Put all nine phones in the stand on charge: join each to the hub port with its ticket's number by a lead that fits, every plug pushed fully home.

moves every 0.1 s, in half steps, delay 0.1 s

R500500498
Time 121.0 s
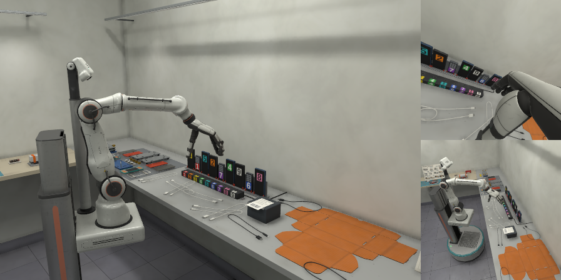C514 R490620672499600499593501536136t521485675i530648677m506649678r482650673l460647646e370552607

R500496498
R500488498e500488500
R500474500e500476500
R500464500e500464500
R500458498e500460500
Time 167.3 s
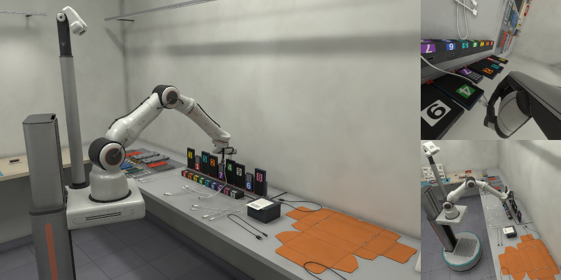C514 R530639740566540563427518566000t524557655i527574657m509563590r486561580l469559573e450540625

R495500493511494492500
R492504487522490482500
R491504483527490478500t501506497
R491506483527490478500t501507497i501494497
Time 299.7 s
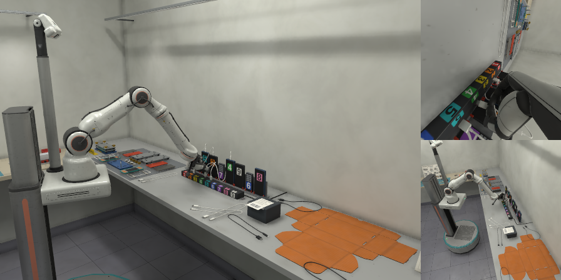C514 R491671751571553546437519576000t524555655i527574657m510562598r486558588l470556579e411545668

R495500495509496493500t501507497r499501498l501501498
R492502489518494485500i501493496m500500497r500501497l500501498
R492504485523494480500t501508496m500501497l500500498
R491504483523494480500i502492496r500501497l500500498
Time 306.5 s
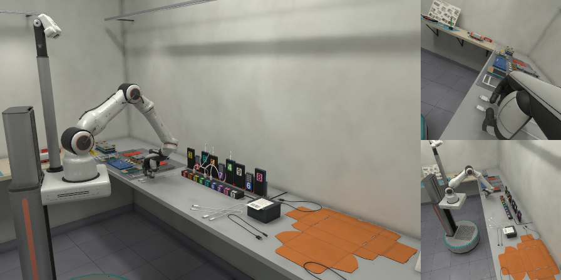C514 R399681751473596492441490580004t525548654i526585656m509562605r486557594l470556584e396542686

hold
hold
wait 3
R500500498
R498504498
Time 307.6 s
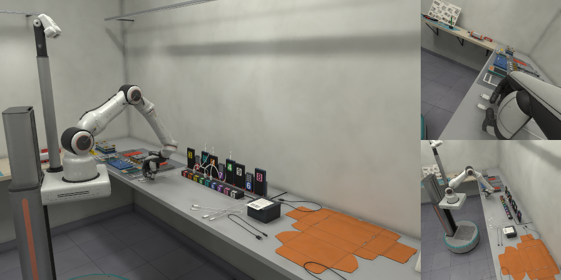C514 R398684751473596493441490580004t525548654i526585656m509562605r486557594l470556584e396544687

R496508499
R496508499500498500500
R498508498
R500508498
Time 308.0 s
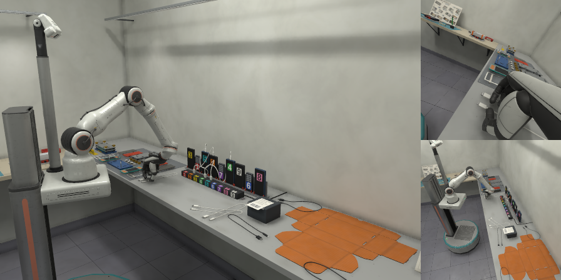C514 R398686752473596492440490579004t525548654i526585656m509562605r486557594l470556584e397546688

R499508496
R500508498
R498506498
R498506498
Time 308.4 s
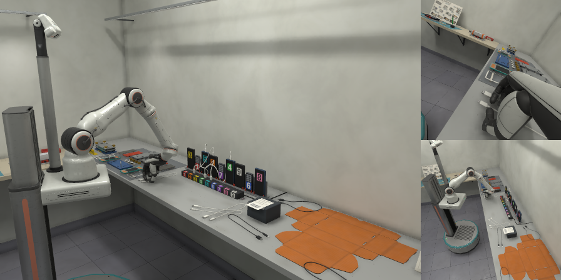C514 R398688752473596492440490579004t525548654i526585656m509562605r486557594l470556584e398548689

R498498498
Rt499500501
Rt499500501
hold
R500498498
hold
Rt500505500i500495500
hold
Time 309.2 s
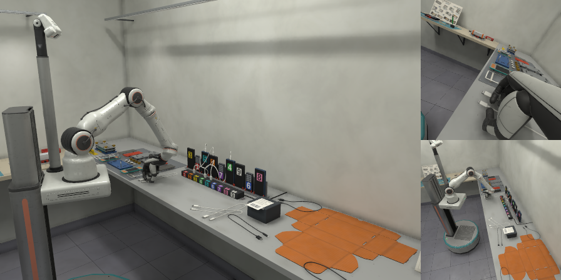C514 R398688752473596492440490579004t524549655i526585656m509562605r486557594l470556584e397548689

Rt500504500i500495500
Rt500503500i501495500
Rt500503500i501495500
Rt500503500i501495500
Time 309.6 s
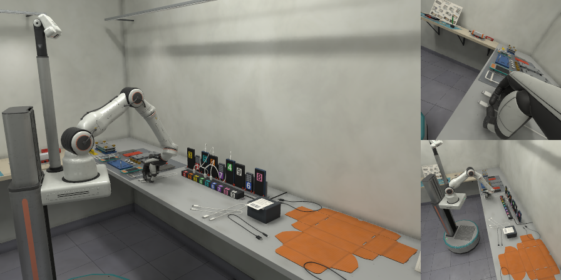C514 R398688752473596492440490579000t524554655i526580657m509562605r486557594l470556584e397548689

Rt500504500i500496500
Rt500504500
Rt500502499i500497498m500500499r500500499
Rt501505497i501494496m500500496r500500496l500500497
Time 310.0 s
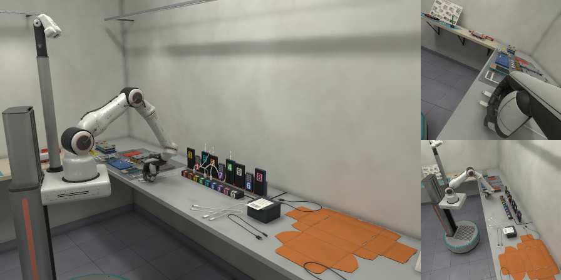C514 R398688752473596492440490579000t524557655i526576658m509562605r486557594l470556584e397548689

Rt501508495i502490494m500500495l501500496
Rt501507496i501492496m500500495r500500496l501501496
Rt501505497i501495497m500500495r500500496l501501496
Rt501504498i501496498m500500496r500500496
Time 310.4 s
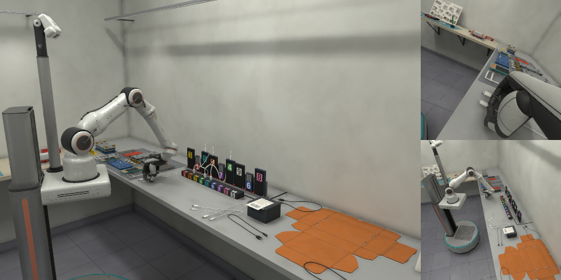C514 R398688752473596492440490579000t524557655i526575657m509562600r486557590l470556580e397548689

Rm500500496r500501496l500501497
R500488498m500500496r500501496l500501497
R499472496m500500496r500501496l500501497
R497450496
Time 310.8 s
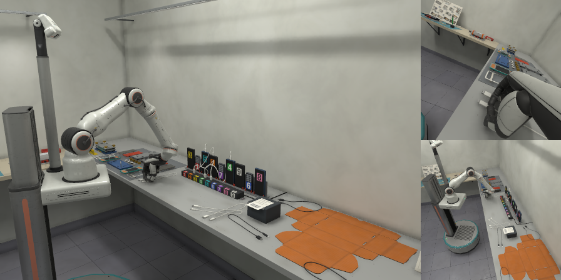C514 R398688752473596492440490579000t525556655i527575657m509562594r486558584l470558576e397547688

R497430496502500498500m500501497r499502498l500501498
R498406498503498493500t501505497i501495497m500502498r499502498
R498384498506496489500t501506497i501494497m500502498
R495370497508494487500t501507496i501493496r500502498
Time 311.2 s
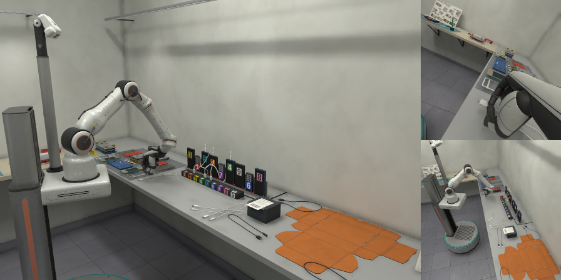C514 R398673751476597494440490579000t525556655i527575657m509563590r486559581l469559573e392536683

R495368495510494484500t501508496i501492496
R495366497511494482500t501509495i502491495l500501499
R493364497513494482500
R493364497515492479500
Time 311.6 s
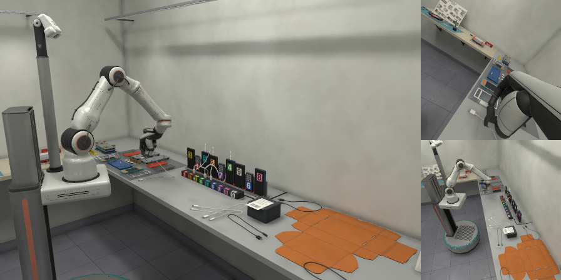C514 R398645752488599501435491576000t524556655i527574657m509564589r486561580l469559573e378518670

R495366495515494479500
R497366494517494479500
R497370492517496479500
R500368490517498477500
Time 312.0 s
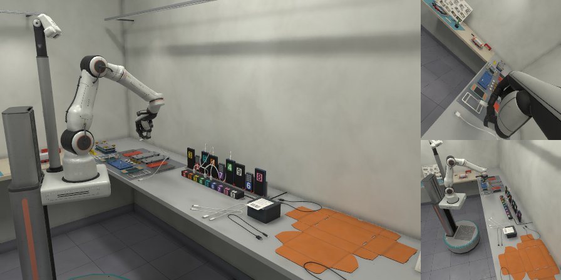C514 R398616752504599514431493572000t525556655i527574657m509564589r486561579l469560572e362507653

R508372485517498477500
R517376477517500477500
R526386470515504477500
R531396467513508480500
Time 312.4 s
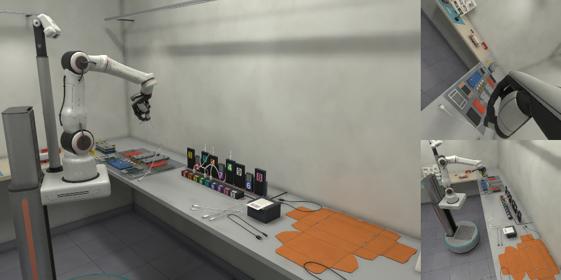C514 R401588750522594527429496571000t525556655i527574657m509564589r486561579l469560572e348503637

R531416467510508484500
R528440473506508487500
R523460478503506491500
R514478486501504496500
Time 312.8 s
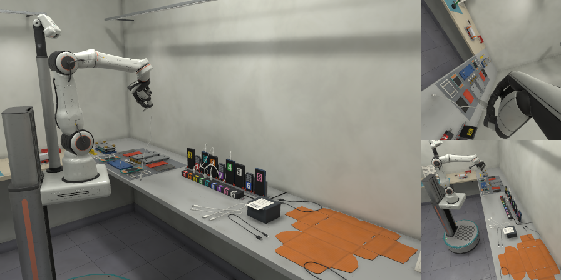C514 R408569744535588533433499574000t525556655i527574657m509564589r486561579l469560572e339503627

R507490493t500507496i500493496m500500499
Rt500505498i500496498
R500500498500500498500m500499500
R500500498r499500500l501499501
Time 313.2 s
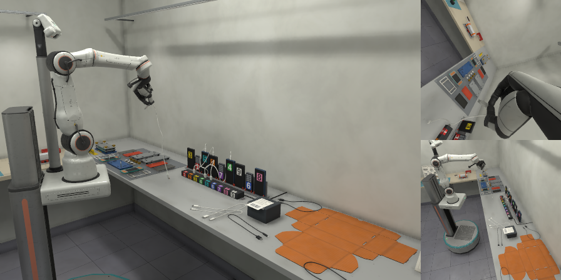C514 R410566742537587533435500576000t524556655i526574657m509564589r486561579l469560572e338503626

Rm500500501
hold
hold
R502498498
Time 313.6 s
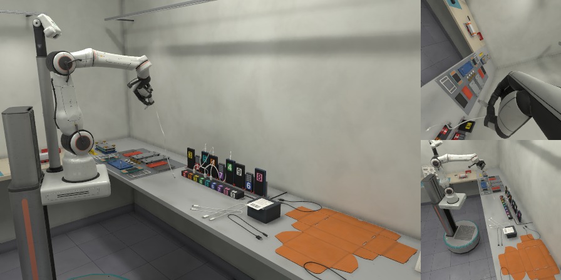C514 R410566742538587533435500576000t524557655i527574657m509564590r485561580l469559573e338503626

hold
R501500496
hold
hold
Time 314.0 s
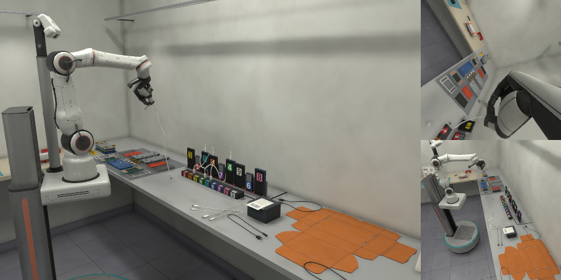C514 R410566742538587533435500576000t524557655i527574657m509564590r485561580l469559573e338503626

R500498498
hold
R500502500
R505516507
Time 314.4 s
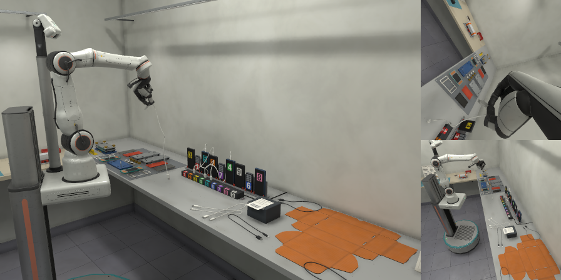C514 R410566742538587533435500576000t524557655i527574657m509564590r485561580l469559573e338503626

R512534514502500502500
R521554529
R527566542504498497500t501505497i501495497
R536576559505498495500
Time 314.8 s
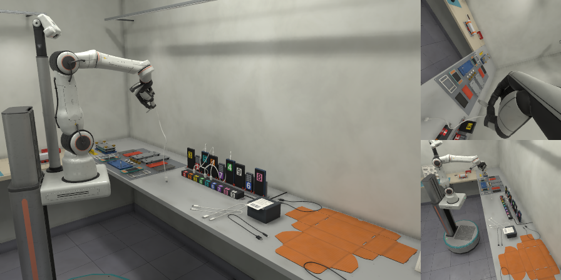C514 R413574746537587533435499576000t524557655i527574657m509564590r485561580l469559573e342503630

R544582574507498493500t501506497i501494497
R552578585508498489500t501507496i501493496
R555572591510498484500t501508496i501492496m500500499
R553566595509498482500t501509495l500500499
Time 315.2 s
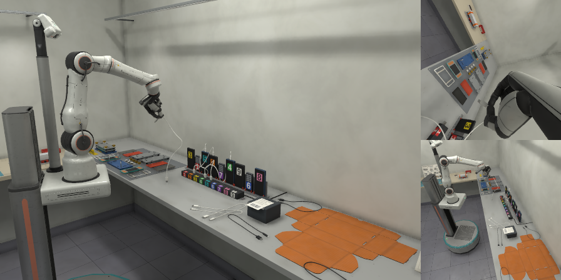C514 R422591762541584536433500575000t524557655i527574657m509564590r485561580l469559573e354504643

R552562597509498480500t502510495i502491495
R552558597509498478500
R550560597508498476500
R546564596506498477500
